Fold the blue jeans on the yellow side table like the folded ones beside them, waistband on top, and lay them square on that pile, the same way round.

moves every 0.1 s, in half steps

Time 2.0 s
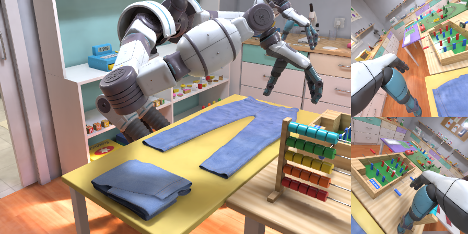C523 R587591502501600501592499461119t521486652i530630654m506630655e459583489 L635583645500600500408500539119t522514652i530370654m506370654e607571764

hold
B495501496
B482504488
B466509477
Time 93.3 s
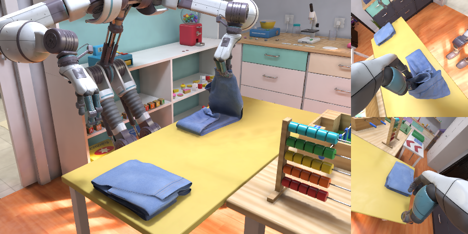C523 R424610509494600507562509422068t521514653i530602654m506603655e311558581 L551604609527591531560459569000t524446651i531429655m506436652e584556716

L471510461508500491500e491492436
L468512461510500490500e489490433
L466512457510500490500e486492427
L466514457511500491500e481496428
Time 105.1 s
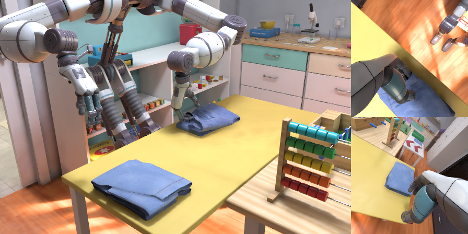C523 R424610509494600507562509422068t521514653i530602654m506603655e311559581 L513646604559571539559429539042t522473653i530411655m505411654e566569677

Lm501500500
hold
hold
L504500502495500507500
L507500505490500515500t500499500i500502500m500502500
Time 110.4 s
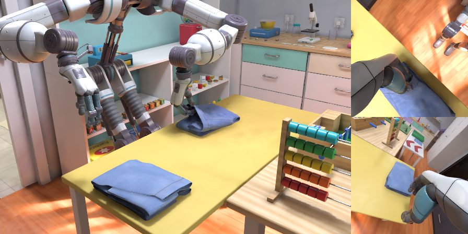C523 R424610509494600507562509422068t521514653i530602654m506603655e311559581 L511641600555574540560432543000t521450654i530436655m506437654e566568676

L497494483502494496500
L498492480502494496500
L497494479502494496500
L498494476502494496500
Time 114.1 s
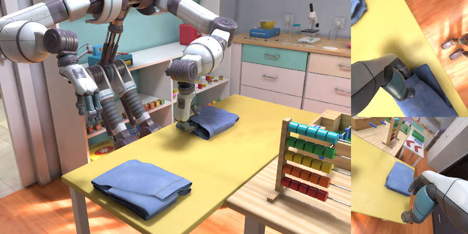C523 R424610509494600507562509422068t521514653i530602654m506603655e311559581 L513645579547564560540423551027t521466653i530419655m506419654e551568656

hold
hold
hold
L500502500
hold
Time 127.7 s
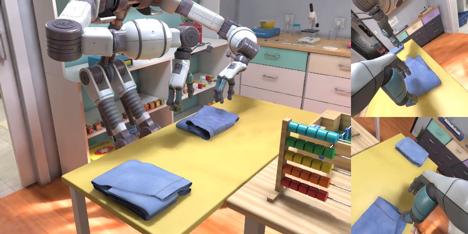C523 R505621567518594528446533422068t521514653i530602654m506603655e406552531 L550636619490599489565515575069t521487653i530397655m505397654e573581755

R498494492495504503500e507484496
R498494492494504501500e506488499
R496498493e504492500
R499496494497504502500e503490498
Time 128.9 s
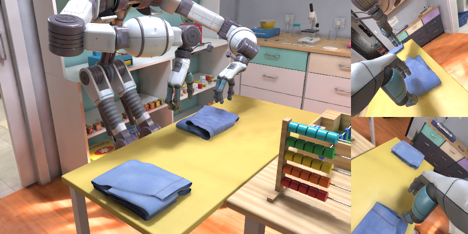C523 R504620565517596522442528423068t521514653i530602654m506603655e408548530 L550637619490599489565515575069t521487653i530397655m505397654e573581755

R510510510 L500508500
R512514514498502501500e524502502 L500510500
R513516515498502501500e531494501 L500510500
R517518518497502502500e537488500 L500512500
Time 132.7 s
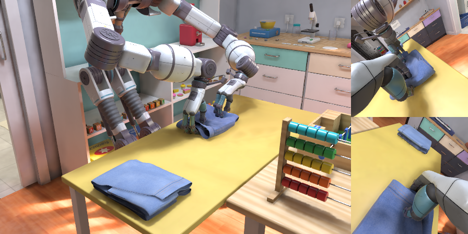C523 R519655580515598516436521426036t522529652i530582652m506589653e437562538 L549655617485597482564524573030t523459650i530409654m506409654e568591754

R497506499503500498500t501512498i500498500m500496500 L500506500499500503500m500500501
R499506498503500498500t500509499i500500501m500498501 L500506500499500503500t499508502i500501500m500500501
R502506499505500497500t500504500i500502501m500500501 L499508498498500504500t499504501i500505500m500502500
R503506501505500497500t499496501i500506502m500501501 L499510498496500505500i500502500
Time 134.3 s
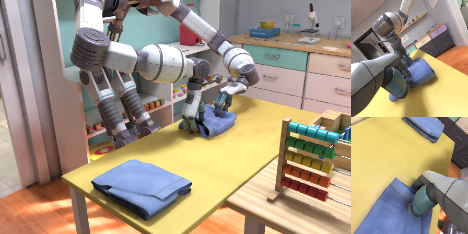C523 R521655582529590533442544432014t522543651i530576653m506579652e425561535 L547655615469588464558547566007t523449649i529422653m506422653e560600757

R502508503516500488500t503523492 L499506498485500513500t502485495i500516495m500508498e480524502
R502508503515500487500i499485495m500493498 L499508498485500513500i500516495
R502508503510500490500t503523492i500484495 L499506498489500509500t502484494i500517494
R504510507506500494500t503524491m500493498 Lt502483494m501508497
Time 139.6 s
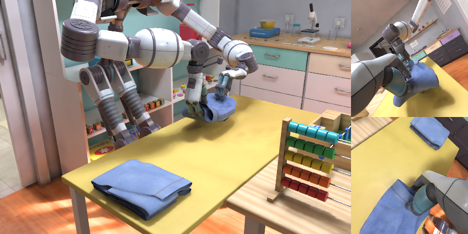C523 R524634580531584544452554431009t521544652i530573654m505575653e418553532 L546635615467582453547557567005t523450651i529424655m506426654e560597765

R517488490500486500500 L499488503500486500500
R519488489500486500500 L497488502500484500500
R522486490500484500500 L498488501499484498500
R522488490500482500500 L499488503499482498500e503482526
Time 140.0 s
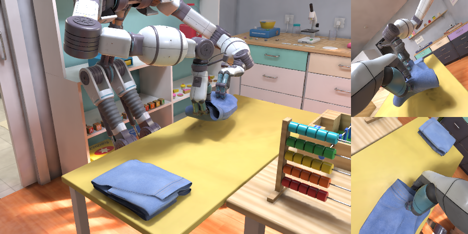C523 R528632578526584548460554426009t521544652i530573654m505575653e421551532 L547632615473582450540557572005t523450651i529424655m506426654e560594770

R524488489500480500500 L497488502498482501500e503480526
R525488488500480500500 L497486502498480501500e505478525
R527486487500480500500 L497486502500480500500e507478524
R526490489500480500500 L496490500500478500500e509474520
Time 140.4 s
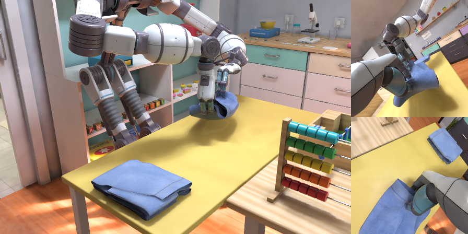C523 R533629576518584551471554421009t522545652i530573654m505575653e425549532 L546630615480582447529557577004t523450651i529425654m506426654e561590775

R528488488500478500500 L497488499500478500500
R529490490502478499500 L497490499499478498500
R529492490502480499500 L496492500497480499500e503484512
R529492490499480498500 L492492498498480501500e480522514
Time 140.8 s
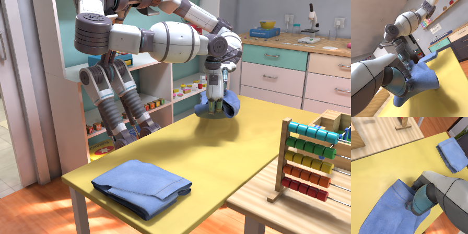C523 R539628574510584554483555418009t522545652i530574654m505575653e429548533 L546628614488582444517557580005t522450651i529425654m506426654e564584778

R529492490499478498500 L493492495500478500500e457556513
R530496492500478500500 L493494495500478500500e439578510
R533496493500476500500 L494494494499476498500e424590505
R534498494499476498500 L496500493499474498500e416596498
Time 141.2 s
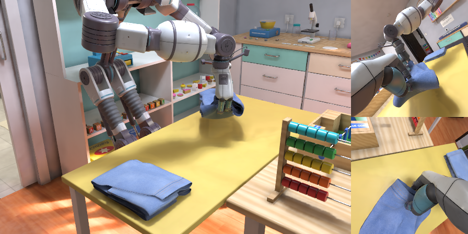C523 R545627572501584554497554416009t522545652i530574654m505574653e435547534 L545627613498582443503557582004t522450651i529425654m506426654e553598780

R534498494499476498500 L495500491499474498500e411596489
R534498494500476500500 L495500491500474500500
R534498494500474500500 L494498490499474498500
R535498496500474500500 L496500489499474498500t503477490
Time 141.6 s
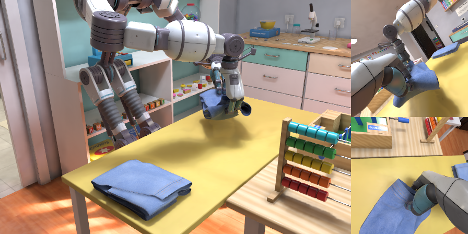C523 R552627571491584554513555417009t523545652i530574654m505574653e442547536 L545627611508582443488557581004t522450651i529425654m506426654e535616777

R535498496499476498500 L495500487499474498500
R534498499499476498500 L495500487499474498500
R532500500500476500500 L492498486501474497500
R532500500500476500500 L494498485502474499500
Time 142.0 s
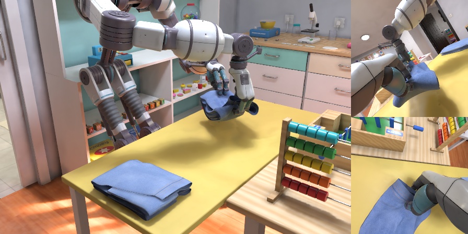C523 R559627571482584551527554421008t523545652i530574654m505574653e449546539 L544627609518582446474557578004t522450651i529425654m506426654e516630769

R532500500501476497500 L495500484500476500500
R531500501501476497500 L495500484499476498500
R529498502500478500500 L495498484499476498500
R527498503500478500500 L495498484499478498500
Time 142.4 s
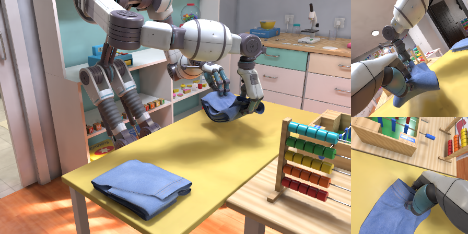C523 R565627571474584548540555426008t523545652i530574654m505574653e455547541 L544627606527582449461557572004t521450651i529425654m506426654e498640758

R525498504500478500500 L495498484502478499500e437524451
R525500504500480500500 L495500484502480499500e456516456
R525500504499482498500 L498498485500480500500e464514461
R523500503499482498500 L498500485500480500500e465512463
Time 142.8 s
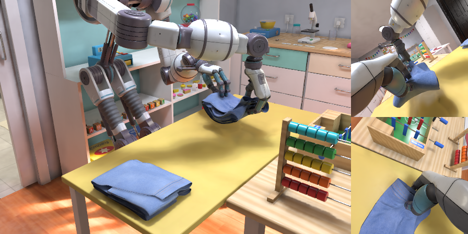C523 R570627572467584544550554433008t523545652i530574654m505574653e461547544 L544627603534582454451557566004t521450651i529425654m506426654e488643749

R521498504500482500500 L498498485499482498500e469510462
R518496503500484500500 L499498487499484498500e474506467
R517500506500484500500 L498500489500484500500e480506470
R516498504499486498500 L500498488500486500500e486504471
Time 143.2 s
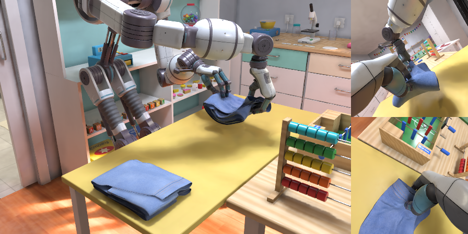C523 R574627572462584539558554439008t523545652i530574654m505574653e466547547 L544627601539582458443557559004t521450651i529425654m506426654e483645742

R515500503499486498500m501492497 L498500489502488499500e492502474
R514498504502488499500 L498498489500488500500e497500479
R511498503502490499500 L499498491500490500500e503500482
R508500502500492500500 L500500493500492500500e509500488
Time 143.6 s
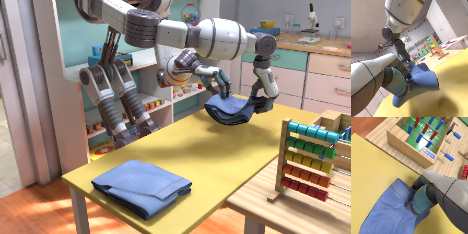C523 R576627573460584536563554444008t524545652i530574654m506574653e468547549 L544627599542582462439557555004t521450651i529425654m506426654e482645737

R506500503500494500500 L501500495500494500500e514500492
R505496501500496500500 L501498497499494498500e519498496
R503498501500496500500 L501500497e523496500
R503498501 L499498498500498500500e520496502
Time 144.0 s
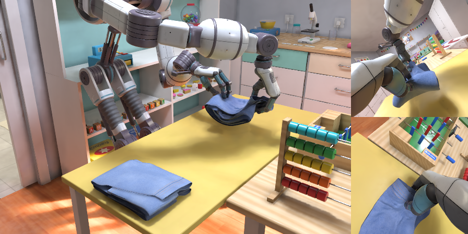C523 R577627573458584535564554446008t524545652i530574654m506574653e470547549 L545627598544582463438558553004t521450651i529425654m506426654e486645737

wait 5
L500500500
hold
hold
hold
hold
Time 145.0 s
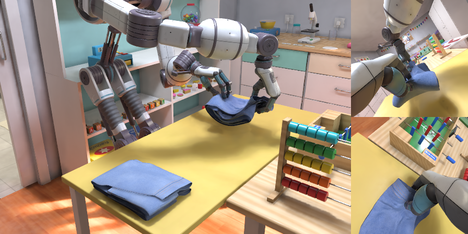C523 R577627573458584535564554446008t524545652i530574654m506574653e470547550 L545627598544582463437557553004t521450651i529425654m506426654e487645737

B500498500
B500496500
B500493500
B500490500
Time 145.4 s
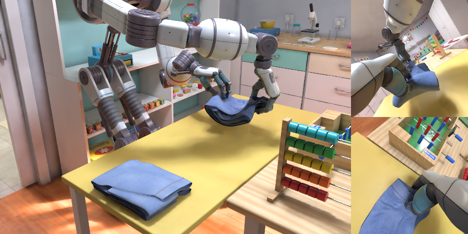C523 R576627572458584535564554446008t524545652i530574654m506574653e469547549 L544627596544582463437557553004t521450651i529425654m506426654e486645736

B499488500
B499486500
B499483500
B500481500
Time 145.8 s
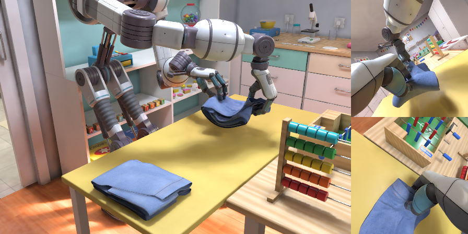C523 R572627567458584535564554446008t524545652i530574654m506574653e465547544 L540627592544582463437557553004t521450651i529425654m506426654e482645731

B500479500
B499477499
B499474499
B499472500
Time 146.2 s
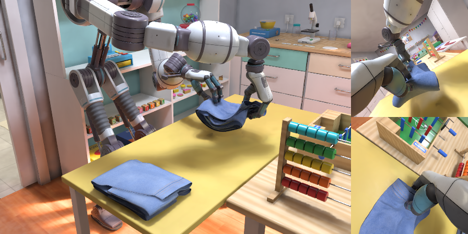C523 R565627559458584535564554446008t524545652i530574654m506574653e459547537 L533627584544582463437557553004t521450651i529425654m506426654e476645724

B499470500
B499469500
B499467500
B499466500
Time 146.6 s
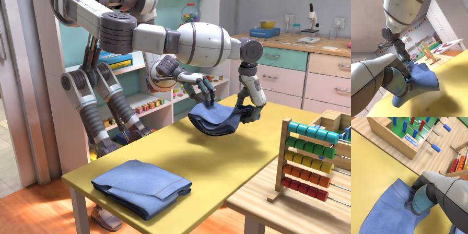C523 R557627548458584535564554446008t524545652i530574654m506574653e451547526 L525627573544582463437557553004t521450651i529425654m506426654e468645714

B499464499
B499463499
B499461500
B499461500
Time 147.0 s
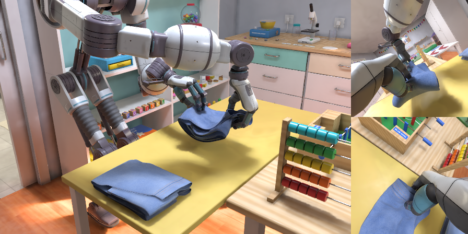C523 R547627536458584535564554446008t524545652i530574654m506574653e441547514 L515627561544582463437557553004t521450651i529425654m506426654e458645701

B498460500
B498459499
B499458499
B499458499
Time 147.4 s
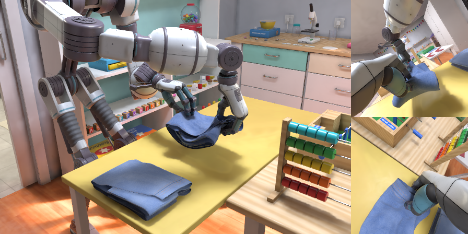C523 R535627522459584535564554446008t524545652i530574654m506574653e430547501 L503627547544582463438557553004t521450651i529425654m506426654e448645688

B499458500
B498458500
B499459500
B499459500
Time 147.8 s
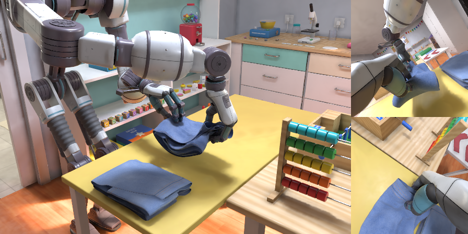C523 R524627509459584535564554446008t524545652i530574654m506574653e419547488 L492627534544582463438557553004t521450651i529425654m506426654e437645675

B499459500
B498459499
B498460499
B499461500
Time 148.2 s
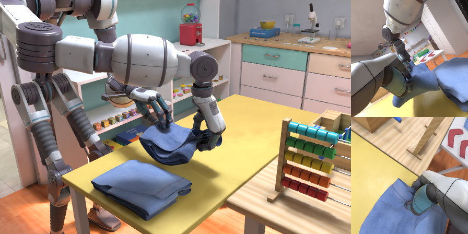C523 R513627495459584535564554446008t524545652i530574654m506574653e407547474 L481627520544582463438557553004t521450651i529425654m506426654e426645661

B499462500
B499463500
B499464499
B499466499
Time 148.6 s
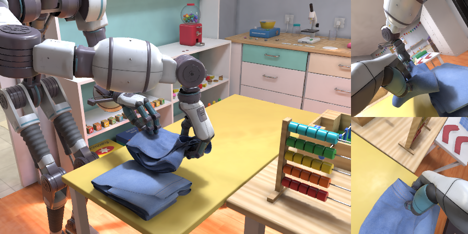C523 R505627485459584535564554446008t524545652i530574654m506574653e398547462 L473627510544582463438557553004t521450651i529425654m506426654e416645649

B499468500
B499469500
B499471500
B499473500
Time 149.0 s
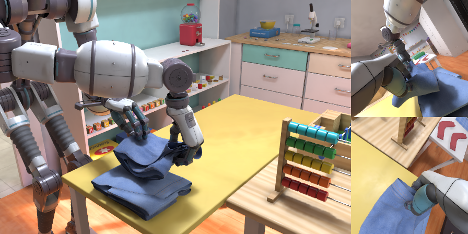C523 R495627474459584535564554446008t524545652i530574654m506574653e389547452 L463627499544582463438557553004t521450651i529425654m506426654e408645639

B499475500
B499477499
B499480499
B500482500
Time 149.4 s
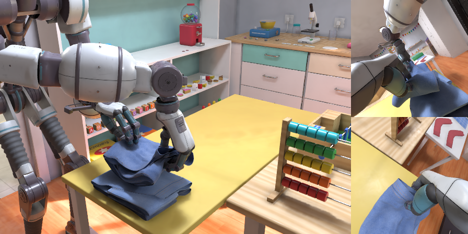C523 R489627466459584535564554445008t524545652i530574654m506574653e383547445 L457627491544582463438557553004t521450651i529425654m506426654e401645632

B500484500
B500486500
B499489500
B499491500
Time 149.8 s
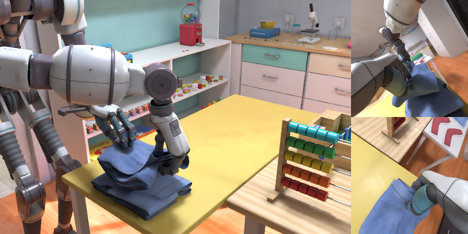C523 R486627462459584535564554445008t524545652i530574654m506574653e379547440 L454627487544582463438557553004t521450651i529425654m506426654e398645627

B500494500
B500497500
hold
hold
